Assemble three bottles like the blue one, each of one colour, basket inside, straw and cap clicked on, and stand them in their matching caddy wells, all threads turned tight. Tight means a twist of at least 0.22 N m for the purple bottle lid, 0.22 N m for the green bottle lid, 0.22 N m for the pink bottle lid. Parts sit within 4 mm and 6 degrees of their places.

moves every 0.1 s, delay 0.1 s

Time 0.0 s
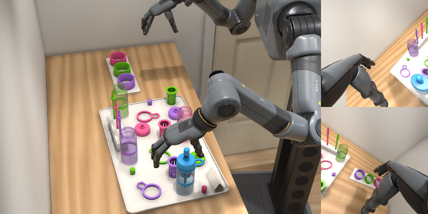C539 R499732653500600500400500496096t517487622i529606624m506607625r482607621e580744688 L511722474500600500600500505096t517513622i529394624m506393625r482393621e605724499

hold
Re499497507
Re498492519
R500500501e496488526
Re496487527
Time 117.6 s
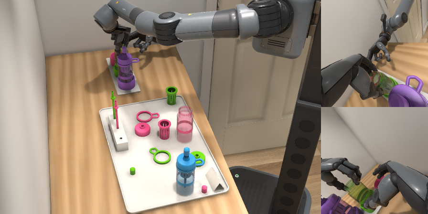C539 R471769680442526423420500560076t517500624i528592625m506593625r487540567e605739705 L457758662499600501474501403046t517489623i526426625m506427625r487458557e506687576

Lt501500500r500501505
Lt500498500r500501506
L500492500m500499500r500501505
L500482500i500499500m500499500
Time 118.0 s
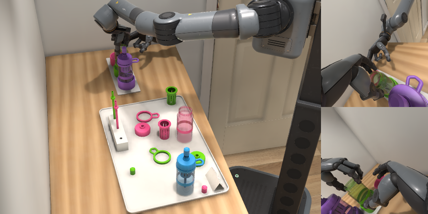C539 R471769680442526423420500560076t517500624i528592625m506593625r487540567e605739705 L457758662499600501474501403058t517492623i527417625m506417625r487459563e506687576

L501468497500498500500t500505500i501494500m500494500r500500502
L503458492500496500500m500494500
L506454481500490500500e498467459
L511458467500483500500
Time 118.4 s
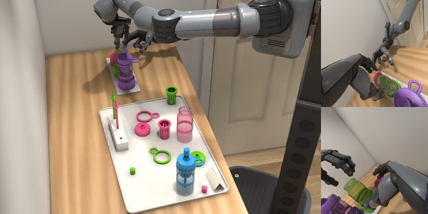C539 R471769681442526423420500560076t517500624i528592625m506593625r487540567e605739705 L458746660499600501477500403065t517494624i527412625m506412625r487460566e505681570

L515470454500476500500
L519483447500472499500
L521494444500471499500
L521502445500470499500
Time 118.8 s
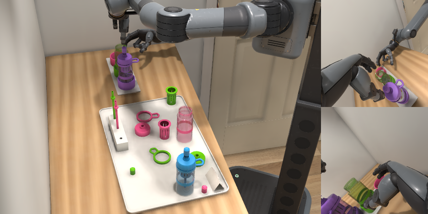C539 R471769680442526423420500560076t517500624i528592625m506593625r487540567e605739705 L463733642498600500510500401068t517496623i527411625m506411625r487460567e510665544

L521509446500470499500
L520512446501470499500
L520515446501471499500
L519517446500471499500
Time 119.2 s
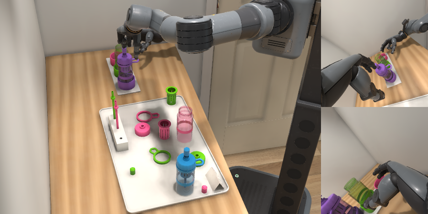C539 R471769680442526423420500560076t517500624i528592625m506593625r487540567e605739705 L472735618498600500552501415068t517496623i527411625m506411625r487460567e524660521

L518520447500471499500
L517521448500471500500
L517523449500472500500
L517524449500472500500
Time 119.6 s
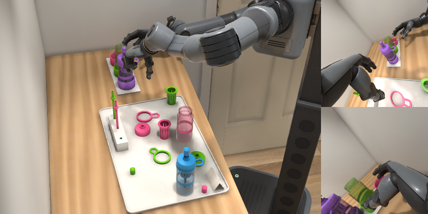C539 R471769680442526423420500560076t517500624i528592625m506593625r487540567e605739705 L480744595499600500583501445068t517496623i527411625m506411625r487460567e540660508

L517526449500472499500
L516526450500473499500
L517528450500473500500
L516529450500473500500
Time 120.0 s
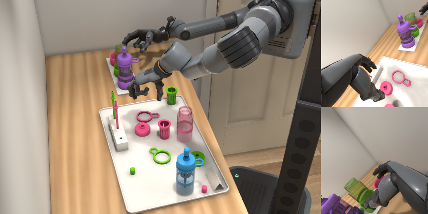C539 R471769680442526423420500560076t517500624i528592625m506593625r487540567e605740705 L488755573499600500599501483068t517496623i527411625m506411625r487460567e550657503

L516530451500474500500
L516531453500474500500
L515532455500475499500
L514532458500478499500
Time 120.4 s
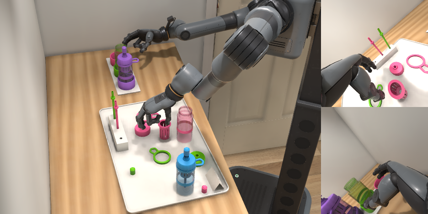C539 R471769680442526423420500560076t517500624i528592625m506593625r487540567e605740705 L495767551499600500597502522068t517496623i527411625m506411625r487460567e553657502

L510528468500483500500
L507522480500489500500
L503513491499495500500
L502505497499498500500
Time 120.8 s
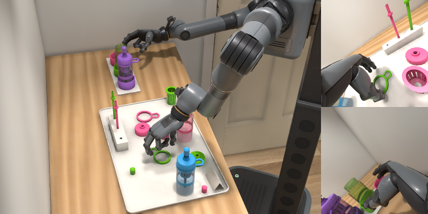C539 R471769680442526423420500560076t517500624i528592625m506593625r487540567e605740705 L499779537499600500589501547068t517496623i527411625m506411625r487460567e551661502

hold
hold
L499506501
L499513501e489508503
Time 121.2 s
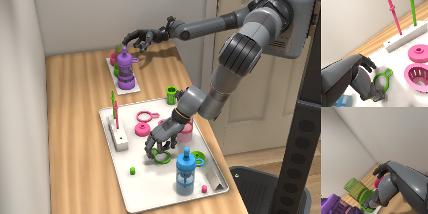C539 R471769680442526423420500560076t517500624i528592625m506593625r487540567e605740705 L500781536499600499588501548068t517496623i527411625m506411625r487460567e550662502

L499514501e489508503
L499510501
L501508500
L501505500
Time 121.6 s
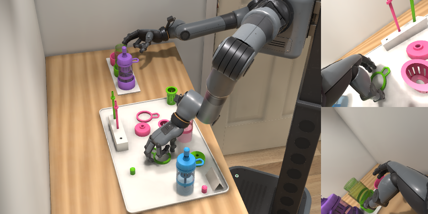C539 R471769680442526423420500560076t517500624i528592625m506593625r487540567e605739705 L499786537499600499588501548068t517496623i527411625m506411625r487460567e546666503

L501503500
L500501500
hold
hold
Lm500499500
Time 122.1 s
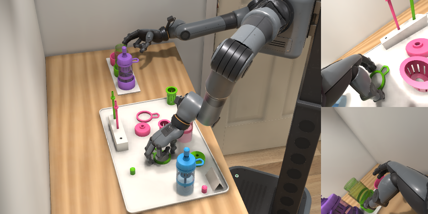C539 R471769680442526423420500560076t517500624i528592625m506593625r487540567e605739705 L499787537499600499588502548069t517496623i527411625m506411624r487460567e546667503

hold
L500501500
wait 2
Lt500494500i499505500m500505500
hold
Li499505500
Lt500494500i500505500m500505500
Li500505500m500505500
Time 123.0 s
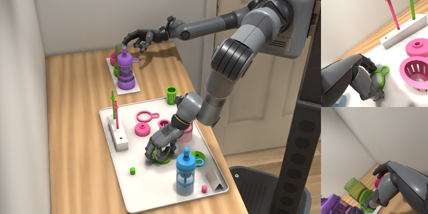C539 R471769680442526423420500560076t517500624i528592625m506593625r487540567e605739705 L499787537499600499588501548061t517493623i527416625m506415624r487460567e546667503

Lt500495500i500505500m500505500
Lt500499500i500505500m500500501
Li500505500m500499500
Li500501500m500501500
Lt501494500i500501500m500502500r500500499
Lt501489500i500502500m500505499r500500497
Li500503500
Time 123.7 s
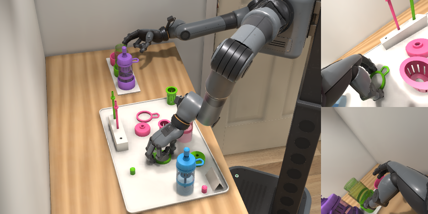C539 R471769680442526423420500560076t517500624i528592625m506593625r487540567e605739705 L499787537499600499588502548056t516492623i527421625m506418625r487460567e546667503

Lt501489500i500504500r500500497
L500502499r500500497
Lm500505499r500500497
Lr500500497
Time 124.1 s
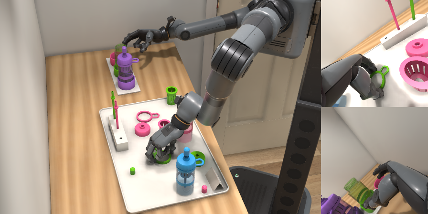C539 R471769680442526423420500560076t517500624i528592625m506593625r487540567e605739705 L499787537499600499588501548054t517490624i527420625m506419624r487460563e546667503

hold
L500497500r500499497
L500487501500501500500
L497475508500504500500
